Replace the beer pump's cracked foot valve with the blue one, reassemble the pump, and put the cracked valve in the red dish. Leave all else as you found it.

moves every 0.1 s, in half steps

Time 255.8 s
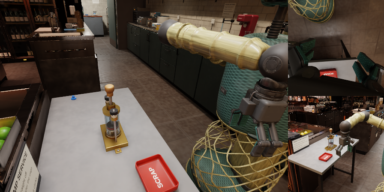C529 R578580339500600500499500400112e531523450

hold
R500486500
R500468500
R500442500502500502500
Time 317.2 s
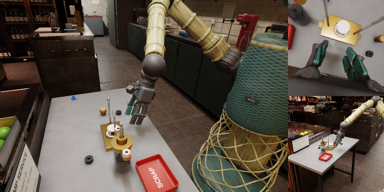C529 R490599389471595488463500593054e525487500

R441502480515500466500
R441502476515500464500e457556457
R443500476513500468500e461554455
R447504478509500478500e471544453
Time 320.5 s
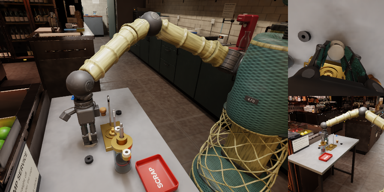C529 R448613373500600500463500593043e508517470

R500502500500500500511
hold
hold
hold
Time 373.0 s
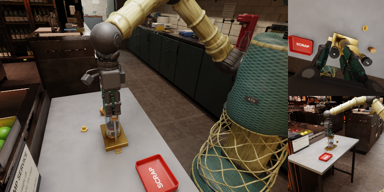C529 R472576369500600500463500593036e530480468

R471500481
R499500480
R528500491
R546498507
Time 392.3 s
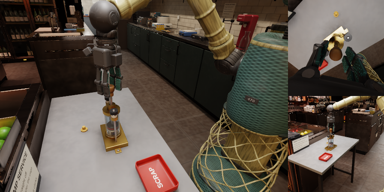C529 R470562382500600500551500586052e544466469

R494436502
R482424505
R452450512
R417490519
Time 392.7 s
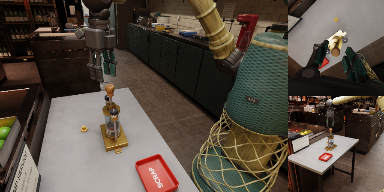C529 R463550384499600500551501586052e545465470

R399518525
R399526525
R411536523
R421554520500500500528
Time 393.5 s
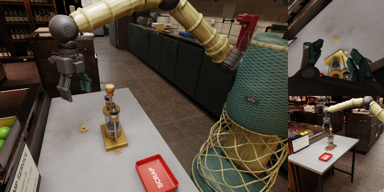C529 R435577391501600500552500586080e526487465

R502604500500500502500
R500602500
R500600500e476536495
R502592500e476538495
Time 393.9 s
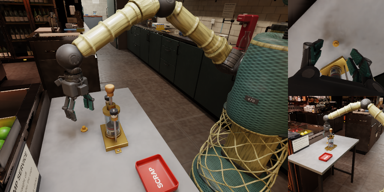C529 R435599391500600500552500586080e521494463

R502572498e482530493
R502546498
R502522500
hold
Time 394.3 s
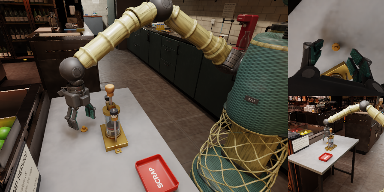C529 R435608391500600500552500586080e518499462

hold
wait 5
R502496500
hold
hold
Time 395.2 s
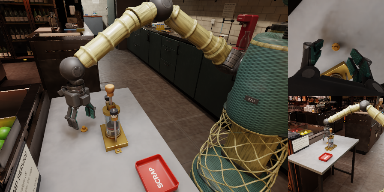C529 R435607391500600500552500586080e518498462

R500500498
R500510498500500500460
R502524498500500500460
R502534498502500500460
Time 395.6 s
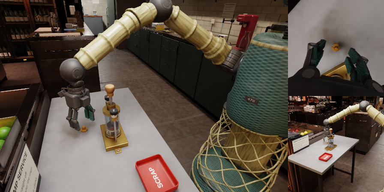C529 R435610391500600500552500586057e518499462

R502534498502500500473
R502524498
R502512500
R500502500498500500470
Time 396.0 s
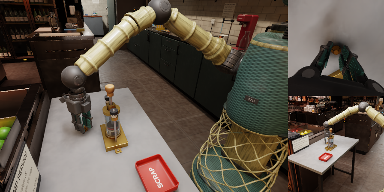C529 R435615391500600501552499586030e517502460

R500500500
R500500500
hold
hold
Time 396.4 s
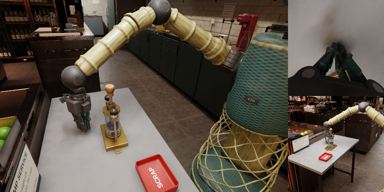C529 R435615391500600500552500586007e516502461

R502480500
R500456500
R494430500
R492424494
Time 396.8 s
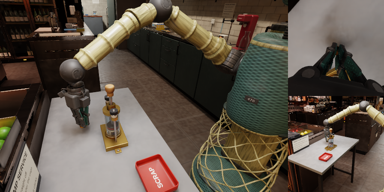C529 R435607391500600500552500586007e518499462

R509450460
R528482423502500500500
R539502401
R541500401
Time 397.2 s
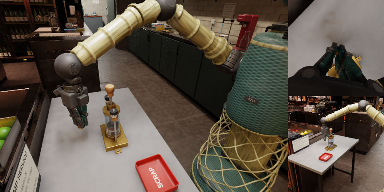C529 R439601377500600501552499586007e521498453

R545498405
R549500410
R557502414
R569500422
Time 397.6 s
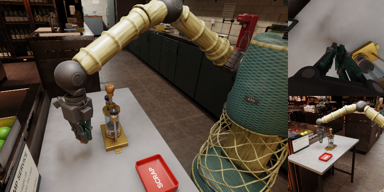C529 R449601358500600501552499586007e525498440

R582498435
R590496447
R595498461
R599500471
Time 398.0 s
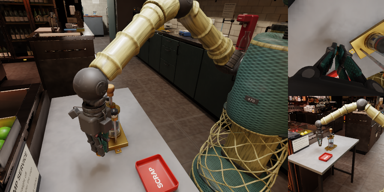C529 R468601346500600501552500586007e533492433

R601500475
R603498475
R601500475500500500500
R601500475
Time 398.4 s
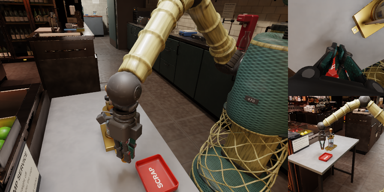C529 R490601340499600500551500586007e543483430

R599498477
R593498479
R571498482
R546500487
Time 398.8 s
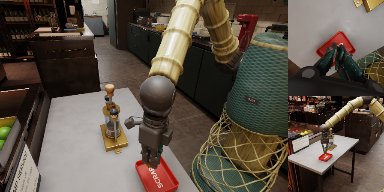C529 R509601336499600500551500586007e552476426

R524500495
hold
R500500500
hold
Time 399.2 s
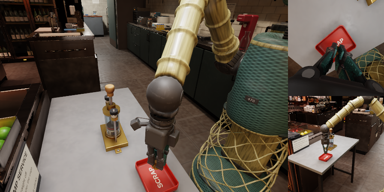C529 R512601335500600500552500586007e554476426

hold
hold
R502520498
R502544498
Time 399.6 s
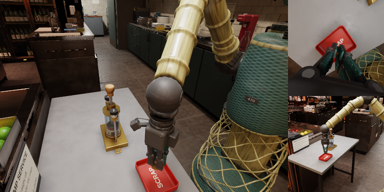C529 R512602335500600500552500586007e553476425

R502556498
R500552500
R500540502
R500526500
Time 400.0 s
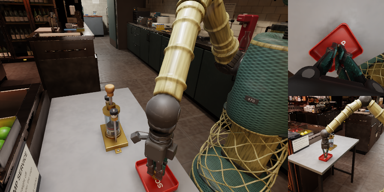C529 R513613335500600500552500586007e551481421

hold
R502504500500500500523
hold
hold
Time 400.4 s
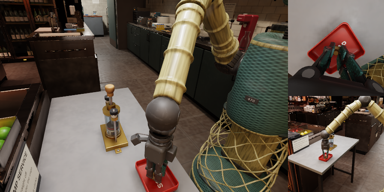C529 R513615334500600500551500586028e550482421

hold
hold
hold
hold
hold
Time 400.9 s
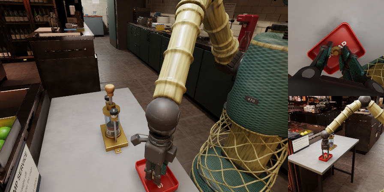C529 R513615334500600500552500586030e550482421

R500478500
R500452500
R500428500
R500416500500500500540
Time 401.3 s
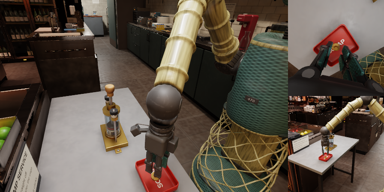C529 R513604335500600500552500586031e552478424

R502410500500500500540
R502412500500500500540
R500428500500500500540
R500450498500500500527
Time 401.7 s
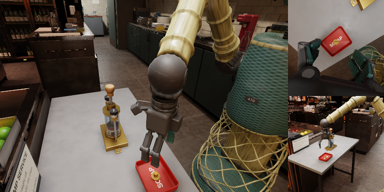C529 R513587335499600500551500586100e556471430

R500476498
hold
hold
hold
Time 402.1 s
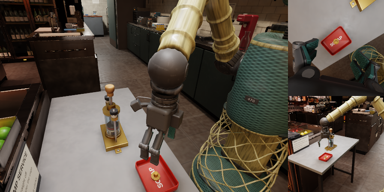C529 R513585334499600500551500586100e557470431

hold
hold
hold
hold
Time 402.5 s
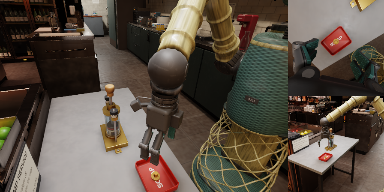C529 R513585334499600500551500586100e557470431

hold
hold
hold
hold
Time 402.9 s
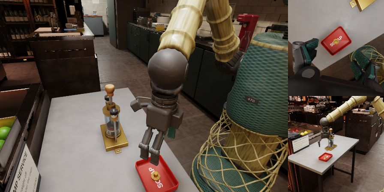C529 R513585334499600500551500586100e557470431

done
